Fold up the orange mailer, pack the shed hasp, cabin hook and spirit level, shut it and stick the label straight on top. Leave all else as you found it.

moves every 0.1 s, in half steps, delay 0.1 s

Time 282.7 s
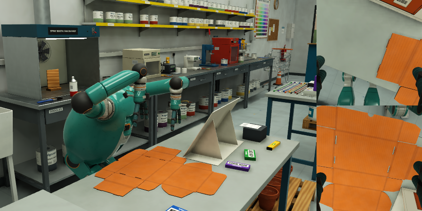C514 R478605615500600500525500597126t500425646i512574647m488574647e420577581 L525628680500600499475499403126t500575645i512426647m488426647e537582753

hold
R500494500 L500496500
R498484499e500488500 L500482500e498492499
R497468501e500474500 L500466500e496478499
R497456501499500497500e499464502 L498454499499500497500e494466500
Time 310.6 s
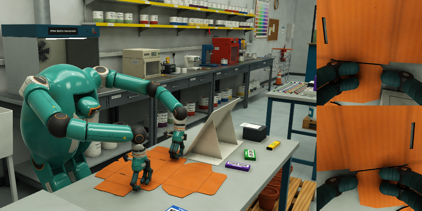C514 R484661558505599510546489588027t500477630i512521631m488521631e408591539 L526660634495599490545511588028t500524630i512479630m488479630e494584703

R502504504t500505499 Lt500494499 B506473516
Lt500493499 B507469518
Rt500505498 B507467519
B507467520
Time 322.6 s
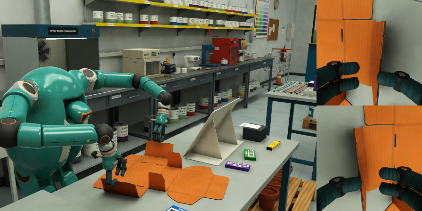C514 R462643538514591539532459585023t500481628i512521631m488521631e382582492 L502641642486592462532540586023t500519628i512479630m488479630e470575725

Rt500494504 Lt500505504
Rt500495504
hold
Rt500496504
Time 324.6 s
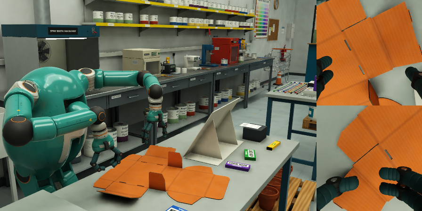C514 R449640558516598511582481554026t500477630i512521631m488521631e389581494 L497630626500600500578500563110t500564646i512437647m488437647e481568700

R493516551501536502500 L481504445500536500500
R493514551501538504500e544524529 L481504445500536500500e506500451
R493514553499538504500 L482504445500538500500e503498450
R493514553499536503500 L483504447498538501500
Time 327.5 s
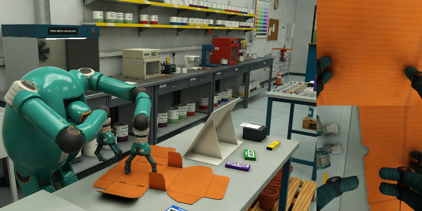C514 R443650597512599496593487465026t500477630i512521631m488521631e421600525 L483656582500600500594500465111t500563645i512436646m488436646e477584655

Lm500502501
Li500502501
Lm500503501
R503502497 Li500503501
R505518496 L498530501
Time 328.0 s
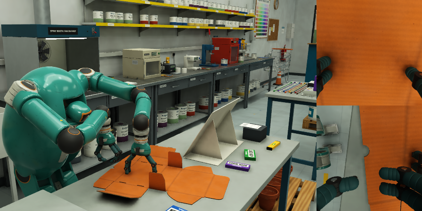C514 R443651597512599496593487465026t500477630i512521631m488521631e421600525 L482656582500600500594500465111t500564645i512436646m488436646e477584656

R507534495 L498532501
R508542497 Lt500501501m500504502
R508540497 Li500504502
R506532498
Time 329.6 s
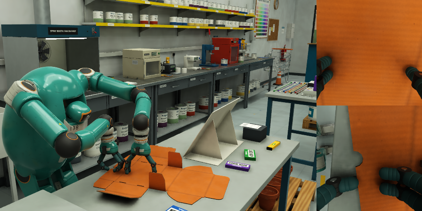C514 R447661596512599496593487466027t500476630i512521631m488521631e419604525 L482656583500600500594500465111t500564646i512437646m488437647e477584656

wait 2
R510504492t500502501 Li500505502
R514504491498500494500
R514500491497500491500t500503500
R512494492493502487500t500505500 Lt500500499
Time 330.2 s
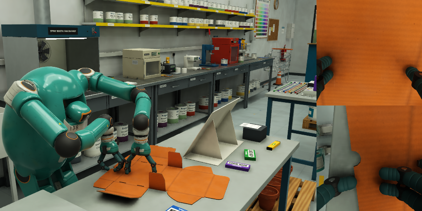C514 R447660596514599496593485467029t500474631i512521631m488521631e419604525 L482656583500600500594500465111t500565646i512437647m488437647e477584656

R512492492493502487500t500506499 Lm500505501
R510488492496502489500t500507498 Lt500499500
R510486492496500489500t500509496 Li500505501
R513484493494500489500t500510495
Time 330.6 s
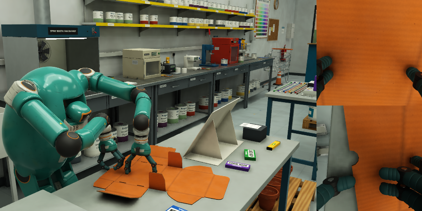C514 R448658595522597493591477467031t500472633i512521631m488521631e420604526 L482656582499600500594501465111t500565645i512437647m488437647e477584655

R513484493496502489500t500511494 L500534500
R514482493495502487500t500512494e508484499 L499536503i500504501
R514480493495502487500t500512494 Lt500497501
R516480492496502489500t500512493 L499536503
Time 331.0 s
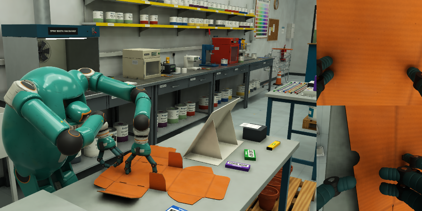C514 R448655595529595490589469468030t500474632i512521631m488521631e421602526 L482656582499600500594501465111t500566645i512438647m488438647e476584655

R516488492t500513493 Lt500496502i500503501
L499538503m500503501
Rt500512495 Lt500495502
Li500503501
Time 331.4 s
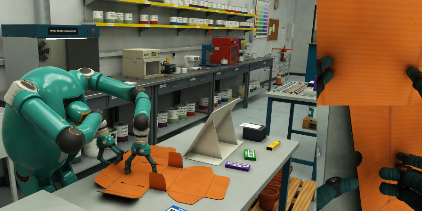C514 R449653595532594489588466468026t500478628i512521631m488521631e422601526 L482656582499600500594500465111t500566645i512438646m488438646e476584655

hold
Rt500509498
Rt500508498 Lt500494502m500503502
R514500493t500507499
R507502495500502500500 Li500503502
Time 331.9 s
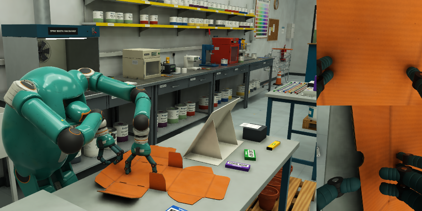C514 R448652595532594489588466468024t500480627i512521631m488521631e422601526 L483656582500600500594500465111t500565645i512437646m488437646e476584655

R496506499t500506500 L497536503t500494501
R484510497501500504500 L497516503
R474512492503500508500t500496502 L504498505
R477514489502500506500t500493502 L534488513i500503501
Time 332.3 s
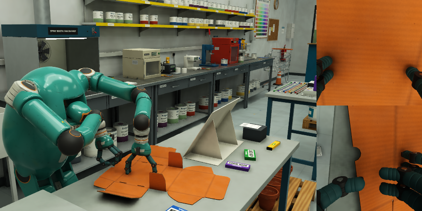C514 R446654595530595489589468467018t500486627i512521631m488521631e421602526 L483656582499600500594501465110t500564646i512437647m488437647e477584655

R484520491501500504500t500493502 L569484520i500500499m500501500
R494526494501500504500 L589492524t500502500i500498499m500498499
R502526495501500504500 L591504523t500504499
R503518497 L565520517t500504499
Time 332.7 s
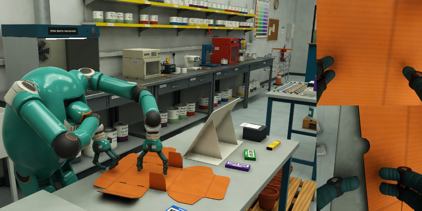C514 R443658593528596490590471467025t500478629i512521631m488521631e418604524 L498653587500600500594500465105t500561646i512439647m488439648e478582657

R502508499501500502500 L531530508
L510524503
hold
Lm500501500
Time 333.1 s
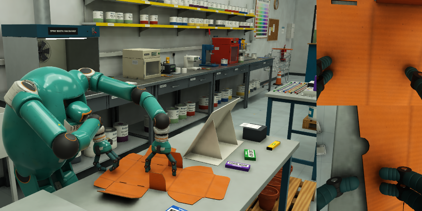C514 R444659593527596490590471467026t500478630i512521631m488521631e417604523 L505656588500600500594500465110t500563646i512437647m488436647e477584656

R500504500 Li500501500
Lt500501500
hold
Lt500501500
R501504502 Lm500502500
hold
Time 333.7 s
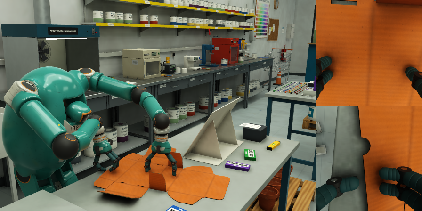C514 R444659593527596491590471467026t500478630i512521631m488521631e417605523 L505656588500600500594500465110t500564645i512436646m488436646e477584656

hold
Lt500501500
hold
L501516502i500502500m500502501
L501520502
L499526503
L499530503i500502501
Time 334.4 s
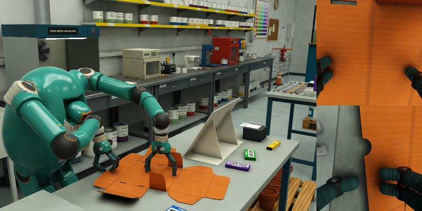C514 R443660593527596491590471467026t500478629i512521631m488521631e417605524 L505656588500600499594500465110t500564645i512436646m488436646e477584656

L499532503t500502500
Li500503501
L499534503m500503501
Lm500504502
Rt500499500 Li500503502
Li500504502
hold
Rt500498501 Lt500503500
R511500494 L499532503
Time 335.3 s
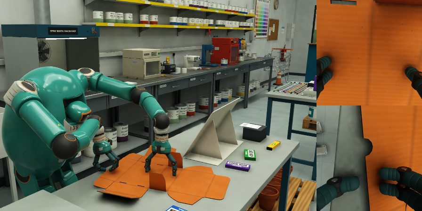C514 R443660593527596491590472467025t500479629i512521631m488521631e417605524 L505656588500600499594500465110t500563645i512436646m488436646e477584656

R521500488
R529500486t500499501 Li500504501m500505501
R531500485
R529488487497500497500
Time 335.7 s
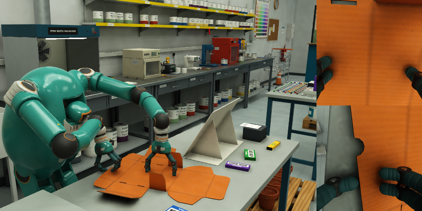C514 R446660592526596491590472467027t500477630i512521631m488521631e417604523 L505656588500600499594500465110t500564645i512436647m488436647e477584656

R531472487493502486500t500503500e515476499 Li500504501
R531460487493502479500t500506499
R536456487493502479500t500509498
R541456485493502481500t500512497 Lt500498500i500501501m500501501
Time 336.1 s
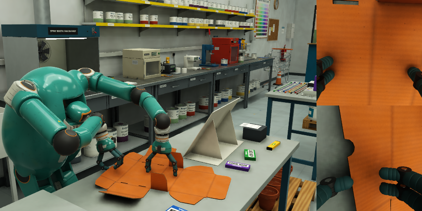C514 R450655590533594488588465468034t500469632i512521631m488521631e419600522 L505656588499600500594501466111t500568645i512439647m488439647e476584655

R547460483494500483500t500513496 L494534502t500496501m500499501
R555468481495502487500t500515496 Lt500495501i500498501m500497501
R562480478t500515496 Lt500495502i500496501m500496501
R562494476499502496500t500510498 L494536502t500494501i500495500m500494500
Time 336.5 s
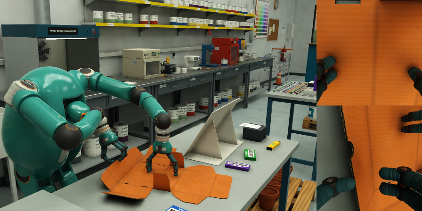C514 R457645587543589484584455470027t500476628i512521631m488521631e421595522 L506656588498600500594502465109t500568645i512442647m488443647e476584654

R556500478t500506499 L492538503t500494502i500495500m500493500
R554508479t500503501e502488493 Li500495499
R551518478t500500502e501492496 L489536506t500495501i500495499m500493499
R546526480t500498502 Li500494499
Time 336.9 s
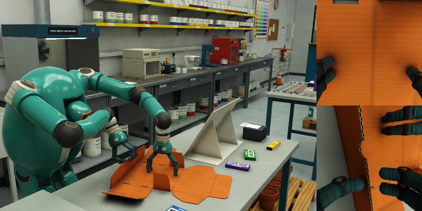C514 R468645583544588484583453470018t500485626i512521631m488521631e422592521 L506656588499600500594501465108t500566645i512440647m488441647e476584654

R538534482t500496503 Lt500494501i500499499m500491499
R529536487t500494503 Lt500493501i500501500
R520534491t500493503 Li500502500m500490499
R513526493t500492505
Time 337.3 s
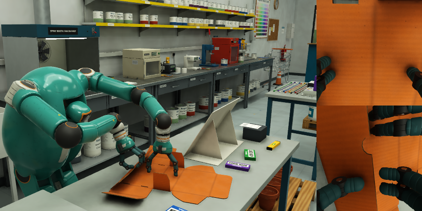C514 R476651580544588483583453469019t500485626i512521631m488521631e421593521 L506656588499600499594501465110t500566645i512436646m488440647e477584655

Rt500491507 Lm500489499
Rt500489509 Lt500493502m500488499
Rt500488510 L491536503m500487499
Rt500487510 Lm500487498
R507518495t500485511 Lt500493502m500486498
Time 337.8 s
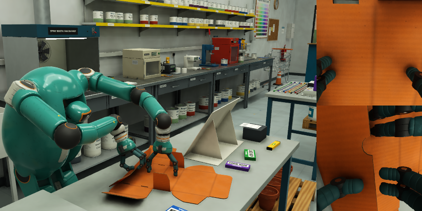C514 R477652580544588484583453469020t500484623i512521631m488521631e421594521 L506656588499600499594501466109t500565645i512437647m488440647e476584655

R497506499t500476511i500509500m500509500
R482484504t500463514i500517508m500517508 Lm500501500
R470470511t500455516i500519515m500519515 Lt500491502m500508501
R457466517t500456508i500521513m500521513e504486499 Lm500509501
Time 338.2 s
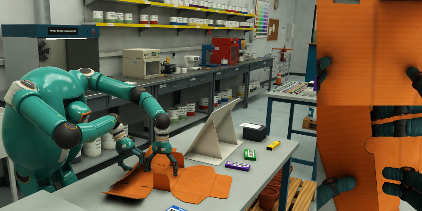C514 R474649581544588484583453469057t500458636i512532636m488532636e421593520 L506656588500600500594499466115t500565645i512437645m488429646e477584655

R454470514499494498500t500473504i500526508m500526508e499484492 L491534505t500494502i500502502m500502501
R458474506499482498500t500497503 Lt500493502i500505502m500504502
R467480497499472496500t500508503i500513501m500513501 Lt500490502i500508503m500507503
R475482490500466494500t500510503 Lt500486502i500510502m500509502
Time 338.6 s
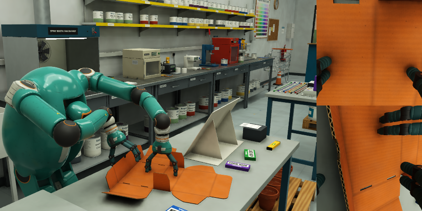C514 R465643583546588486584452475115t500426643i512558647m488558647e420590518 L506656588500600500594500466114t500566645i512437646m488433646e477584655

R481484488501464496500t500506501 Lt500485502i500511502m500510502
R483484487499464496500 Lt500484502i500512502m500511502
R482484485498464494500t500501500 Li500510502
R484484484500462494500 Lt500487502i500508502m500508502
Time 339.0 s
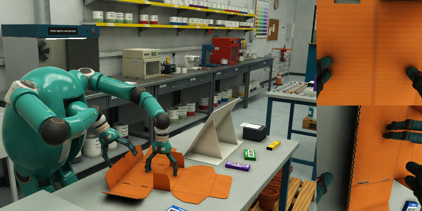C514 R460639581552585499585448498109t500436646i512562647m488563647e412585509 L505656588500600500594500465111t500565645i512438646m488434646e477584655

R490488489501472496500 Lt500490502i500506502m500506502
R496496495500488500500 Lt500493502i500505502m500505502
Lt500495501i500503501m500503501
R504502499 Lt500496501
